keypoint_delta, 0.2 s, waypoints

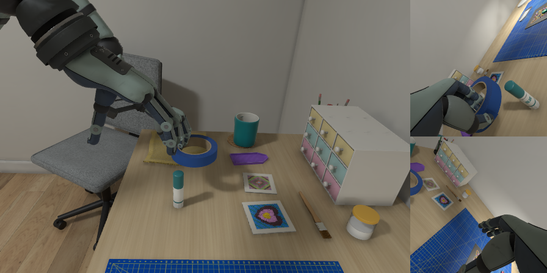R -83 174 303, 0 100 0, 100 0 3, 81, tips 13 -10 103, 18 89 104, 3 90 105, -11 90 102. L -53 338 565, 24 97 -7, -92 26 30, 12, tips 13 -23 105, 17 -49 106, 3 -47 105, -10 -49 102. Camera 1208, 2 48 88, 100 -5 0

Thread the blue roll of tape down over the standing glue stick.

R500500500500500500500500500 L482494475511497497489503504t500481494i500511496m500502498r500504498
